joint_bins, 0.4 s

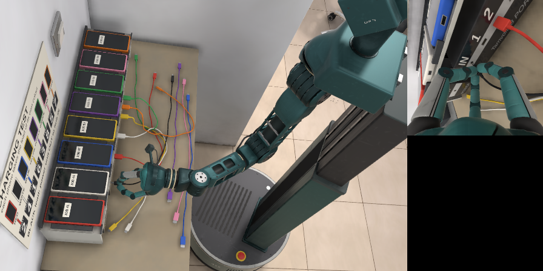R joints -60 2 100 94 38 79, 452 356 65, 78 31 -54, -50 -20 -84, 3, tips 0 -4 147, 11 6 151, -11 6 151. Torso joints 663. Base. Camera 205 733 1228, 7 -49 -87, -89 -41 17

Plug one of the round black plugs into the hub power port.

130 132 124 128 126 128 0 128 128 128 128 128 128 128 128 128 128 128 128 128
